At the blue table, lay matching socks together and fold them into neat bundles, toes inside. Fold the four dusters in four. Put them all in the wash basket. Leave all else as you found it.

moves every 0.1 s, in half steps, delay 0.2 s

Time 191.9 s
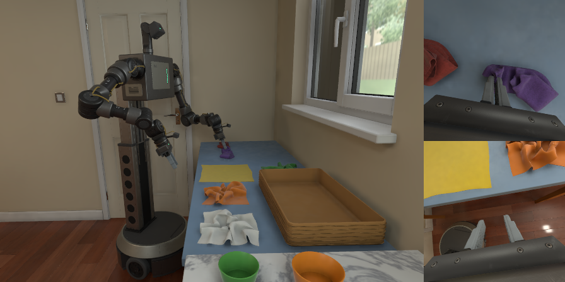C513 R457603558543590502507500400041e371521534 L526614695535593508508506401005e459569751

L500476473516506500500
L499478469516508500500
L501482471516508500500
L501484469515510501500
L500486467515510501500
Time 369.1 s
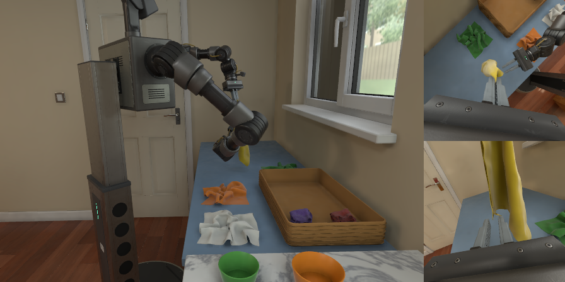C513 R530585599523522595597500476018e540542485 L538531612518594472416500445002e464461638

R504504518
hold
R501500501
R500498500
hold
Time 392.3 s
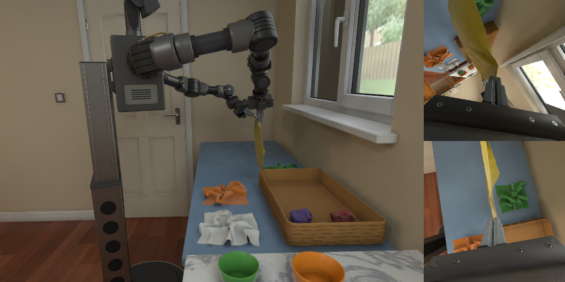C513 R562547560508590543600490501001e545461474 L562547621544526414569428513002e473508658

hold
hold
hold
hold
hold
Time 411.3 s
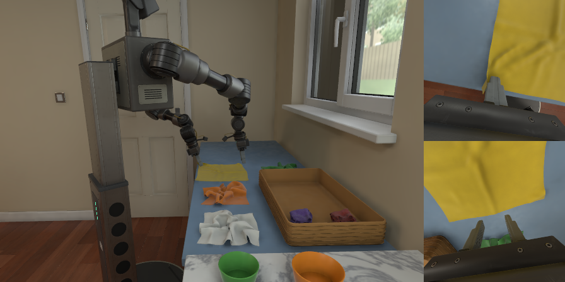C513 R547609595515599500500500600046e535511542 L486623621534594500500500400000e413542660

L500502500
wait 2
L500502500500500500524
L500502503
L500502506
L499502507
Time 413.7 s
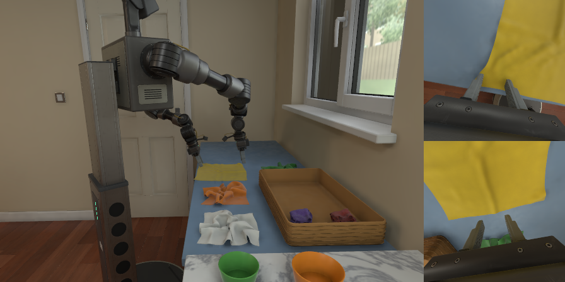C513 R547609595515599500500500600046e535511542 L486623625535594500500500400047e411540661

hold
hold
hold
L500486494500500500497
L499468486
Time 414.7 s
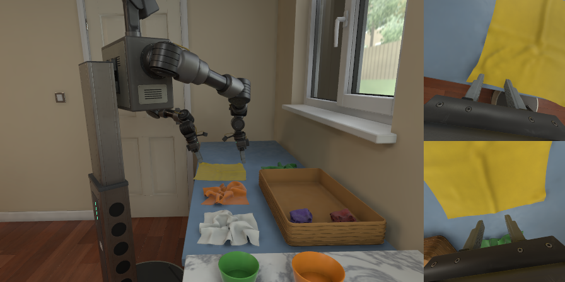C513 R546609595515599500500500600046e535511542 L486615617535594500500500400044e416540660

L501496423e548518457
L502496438e540512463
L501498456e527510473
L499500477e513506485
hold
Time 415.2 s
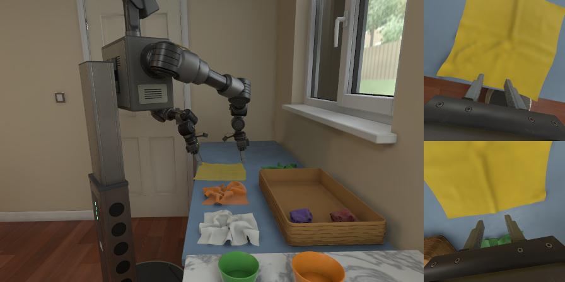C513 R547610595515599500500500600046e535511542 L487614599534594500500500400044e425545650

L500500500
hold
R500502500
R497510500500502500500 L499506504501502498500
R496520502500506500500 L496512507503506500500
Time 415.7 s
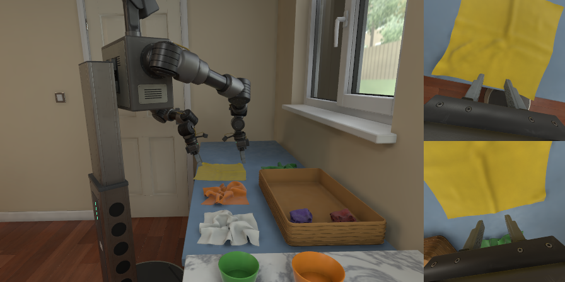C513 R547610595515599500500500600046e535511542 L487614598534594500500500400044e426545650

R492530503502510501500 L495518512504508501500
R489538506503512500500 L497522513503510500500
R490544505503510500500 L497528513503510500500
R495544503501506498500 L496530510503508500500
R497534500500504500500 L498526506
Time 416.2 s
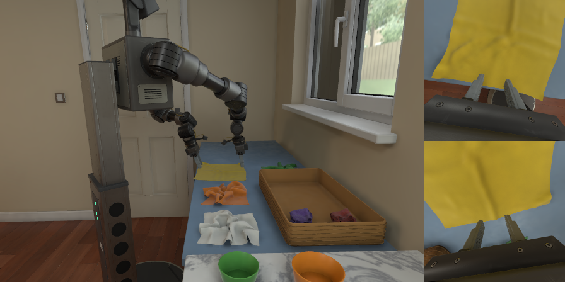C513 R545618596515599500508498600046e530517544 L486619601534594500493503400044e423545651

R499522502 L497522503
R500512500 L500512500
hold
hold
L500502500
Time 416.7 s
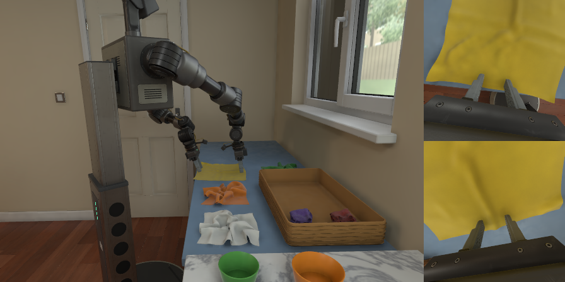C513 R544624596515599500510499600046e526521546 L486623602534594500492503400044e421546651

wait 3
R502502501 L500504500
R502504501
R500506500
R501508498
hold
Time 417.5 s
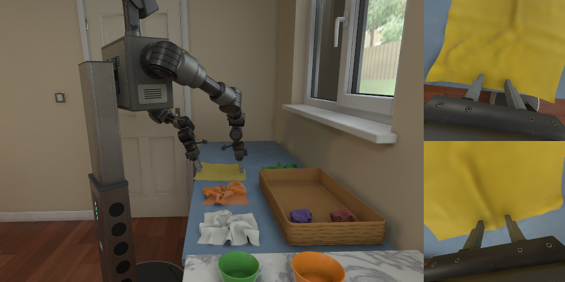C513 R544624596515599500510499600046e525521547 L486623602534594500492503400044e420546651

R500506500
L500506500
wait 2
R501506498500500500490 L500506500502500501480
R501506498500500500479
L500504500
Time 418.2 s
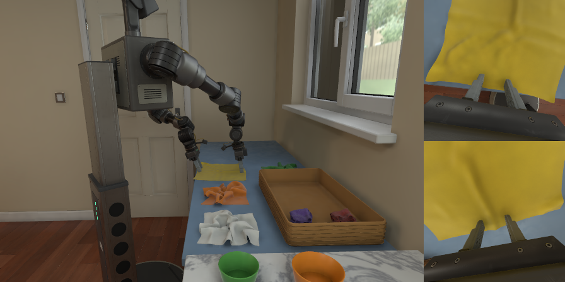C513 R544624596515599500510499600044e525521547 L486623602534594500492503400044e420546651

hold
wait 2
L502506501
hold
R502508501
hold
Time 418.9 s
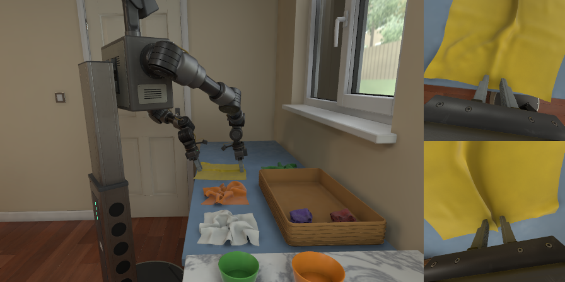C513 R545624596515599499510499600025e525521547 L486623602534594500492503400024e421546651

hold
R500508500502500501490 L500504503500500500490
R500508500502500501490 L500504503500500500490
R500506503501500498490 L502506501500500500490
R500506503501498498492 L502506501502500501493
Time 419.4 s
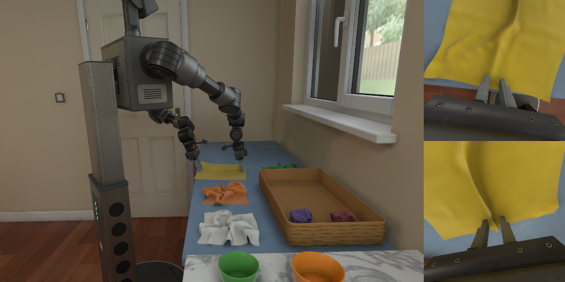C513 R545624596514599500510499600015e525521547 L485623602534594500492503400015e420546651

R500508500500498500492 L502504501502500501493
R501506498500500500495 L500504503500500500495
hold
hold
R501508498 L502506501
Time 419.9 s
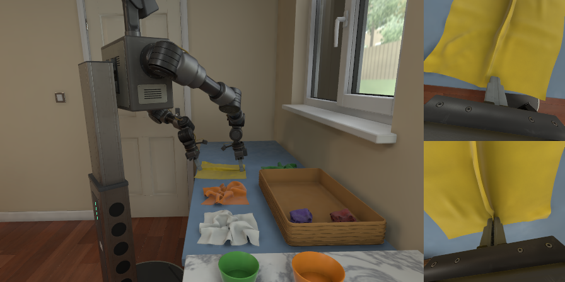C513 R544624596515599500509498600003e525521547 L485623602534594500491503400000e420546651

hold
L502504501
R500506500
hold
R501508498 L502506501
hold
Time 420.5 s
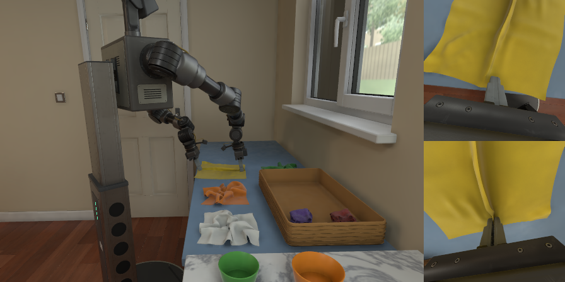C513 R544624596515599500509498600003e525521547 L486623602534594500491503400000e420546651

L502504501
R500506500
hold
hold
R501494498 L502492501
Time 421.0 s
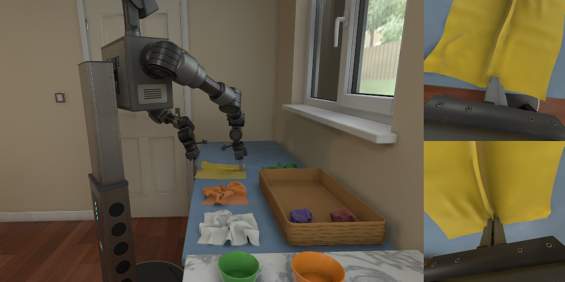C513 R544624596515599500509498600003e525521547 L486623602534594500491503400000e420546651

R501482498 L502480501
R503464500499500502500 L502464501
R500452500 L498452499497500500500
R498442499 L500442497
R500438500497500500500 L501438498497502500500e529472512
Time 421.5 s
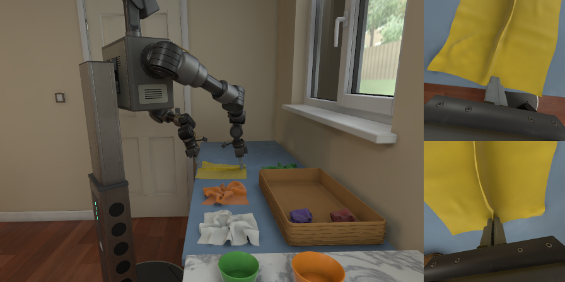C513 R545617596515599500509499600002e530517545 L486617602534594499491502400000e422545653

R502438501 L504438498e545452521
R503440500 L503438500499500502500e558434525
R503440500500498500500 L504438498499498502500e567424524
R503440500 L504440498e566418518
R505438504499498502500 L504438498500498500500e565412514
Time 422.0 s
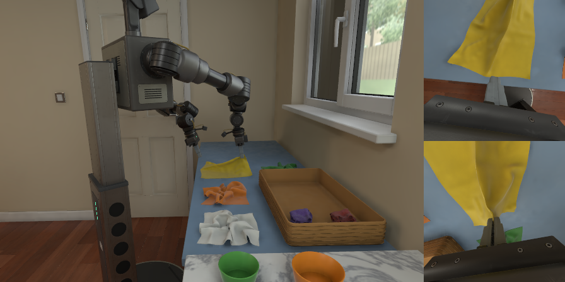C513 R545600597515599499508500600002e536507543 L486599602535594497491500400000e433532658

R506440508499498502500e509446508 L506440502500498500500e558408513
R513454522500496500500e497452521 L512454516502496501500e541420517
R521468537500496500500 L519468530500496503500e520432520
R523484544500496500500 L522484535499496502500e504448520
R522492541 L521492534e493468517
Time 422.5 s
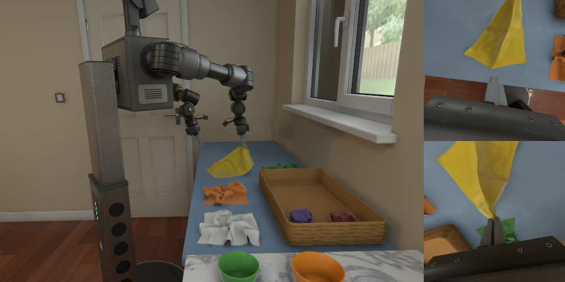C513 R548588601514599499506500600002e537496546 L489587604534594499494501400000e445511662

R516500530 L516498524500498500500e491486513
R510500519500498500500 L511498515
R503500508 L505500507
R502498501 L503500503
hold
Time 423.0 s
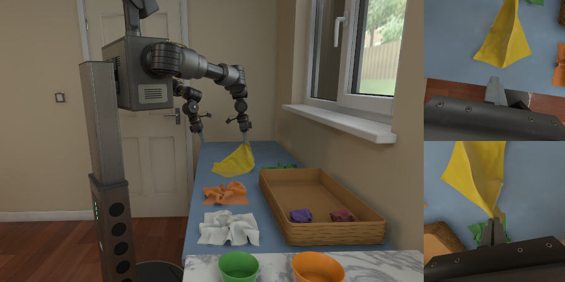C513 R552587608514599499504500600002e530496554 L492586610534594499495501400000e443507665

hold
hold
hold
hold
hold
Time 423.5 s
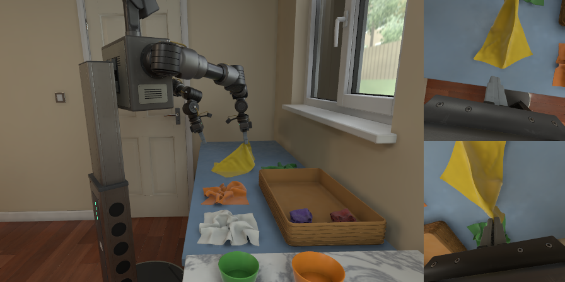C513 R552587608514599499504500600002e530496554 L493586611534594499495501400000e443507665

hold
hold
hold
R500500500
hold
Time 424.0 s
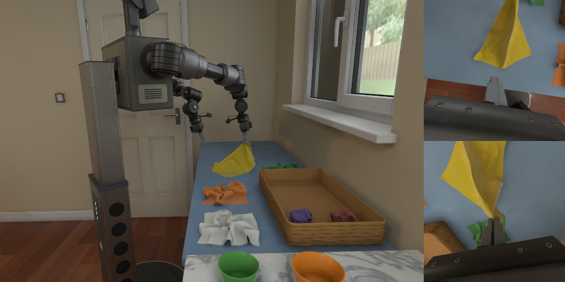C513 R552587608514599499504500600002e530496554 L493586611534594499495501400000e443507665

hold
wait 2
L504510495499498502540
L511520491499496504500
L518532486499494504500
L522542484499492507500
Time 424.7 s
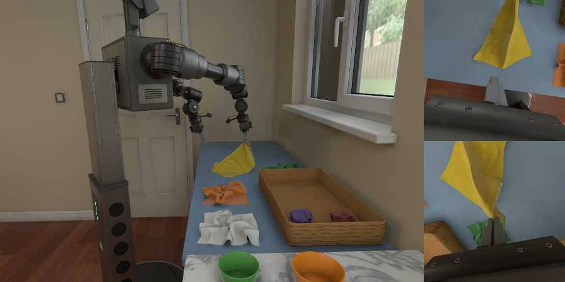C513 R552587608514599499504500600002e530496554 L493588610533594499496500400006e444508664

L526548483498490509500
L527552481498490509500
L528552480498490509500
L528552480498490509500
L528552480499490507500
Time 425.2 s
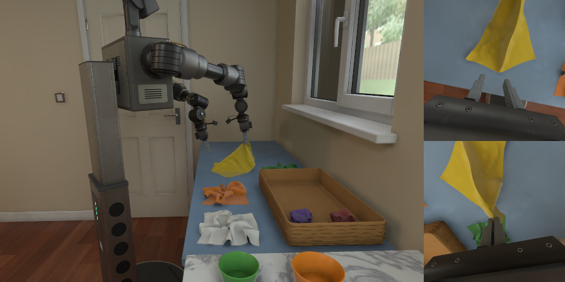C513 R552587608514599499504500600002e530496554 L500600606527596500504499400040e450516655

L527554481499490507500
L524554484499492504500e519524461
L521556489499496504500
L517550493
L511544494
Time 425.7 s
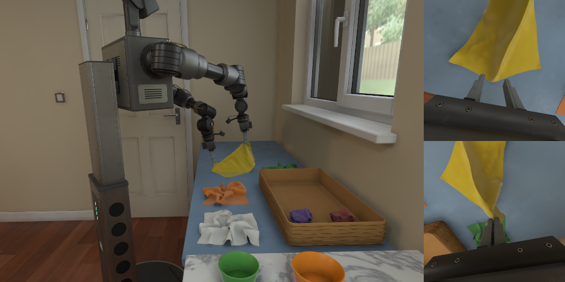C513 R552587608514599499504500600002e530496554 L507615601520598500513498401040e456523643

L508532497
L505522497
hold
hold
hold
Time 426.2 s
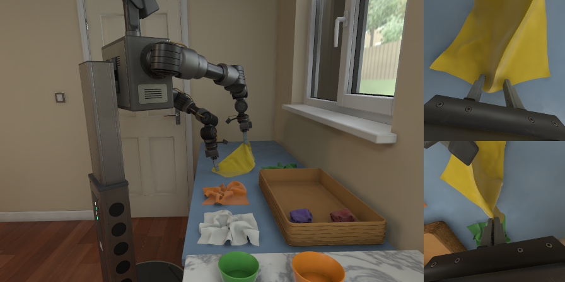C513 R552587608514599499504500600002e530496554 L509623600519598500513498401040e456528639

L500500500
hold
hold
hold
L500504500
L500506500
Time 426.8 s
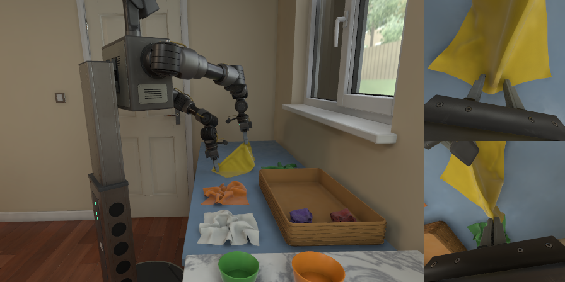C513 R552587608514599499504500600002e530496554 L509623600520598500513498401040e456528639

L500506500
hold
hold
hold
hold
hold
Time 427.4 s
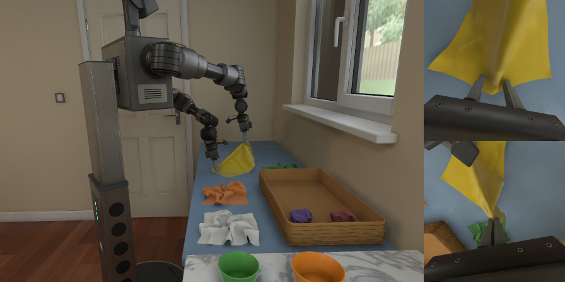C513 R552587608514599499504500600002e530496554 L510624600520598501513498401040e456528639

L500506500498500499490
L500504500498500499490
L498504499498500499490
L498504499499500502497
L498506499
hold
L498504499498500499497
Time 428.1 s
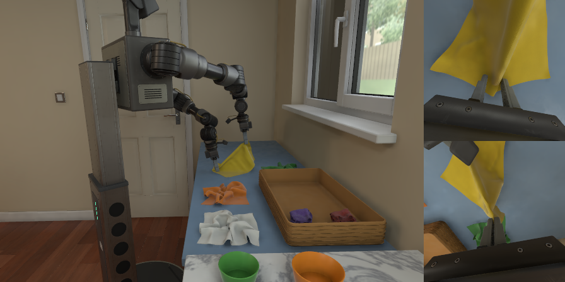C513 R552587608514599499504500600002e530496554 L510624600520598501513498401027e456528639

hold
L498506499
hold
hold
L498504499
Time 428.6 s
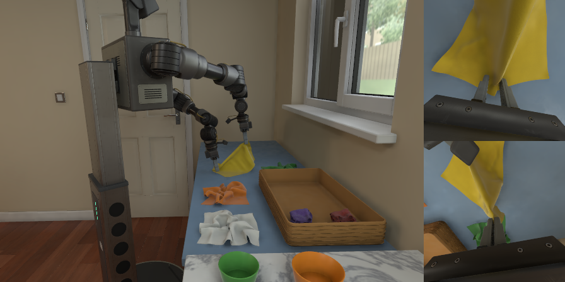C513 R552587608514599499504500600002e530496554 L510624600520598501513498401024e456528639

L498504499499500502503
L498506499
L498506499500500500497
hold
hold
hold
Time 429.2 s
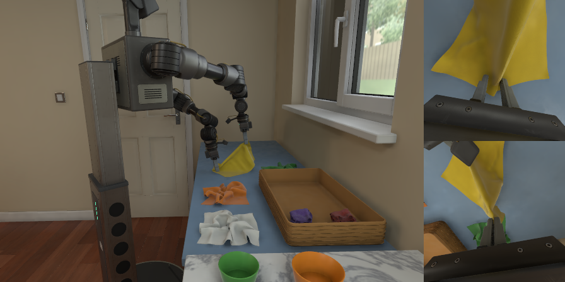C513 R552587608514599499504500600002e530496554 L510624600520598501513498401027e456528639

hold
L498506499497500500490
hold
L498504499499502502497
hold
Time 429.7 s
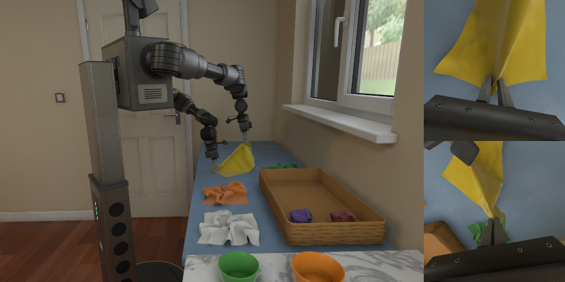C513 R552587608514599499504500600002e530496554 L510624600520598500513498401014e456528639

L498506499500500500500
hold
hold
hold
hold
